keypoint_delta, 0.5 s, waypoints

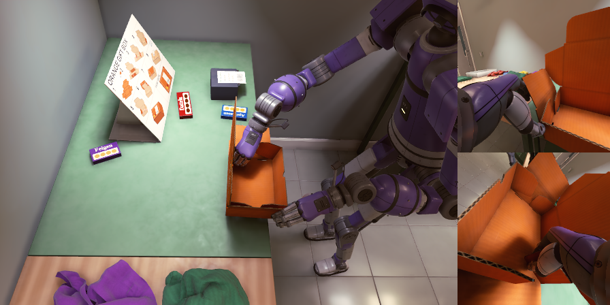R 101 952 752, -26 96 8, -36 -2 -93, 0, tips 14 39 123, 19 52 125, 4 48 121, -11 46 119. L 214 880 522, -61 77 20, 67 38 64, 67, tips 14 -10 124, 15 -95 123, 3 -89 125, -12 -89 122. Base. Camera 1773, 5 77 64, 100 -6 0

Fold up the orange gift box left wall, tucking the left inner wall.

R503521500512502503509503495t506535481i500479490m501492498r500501500 L487505513502500488516513511t500505500i506507502m501499500r500498500 B500500500
